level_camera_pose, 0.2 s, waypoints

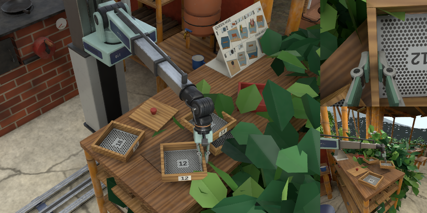R 130 1181 1022, 2 93 -36, -100 1 -3, 11. Base. Camera 2082, -3 66 75, 100 4 0
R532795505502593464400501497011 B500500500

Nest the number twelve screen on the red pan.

R533779507493593464401499516000
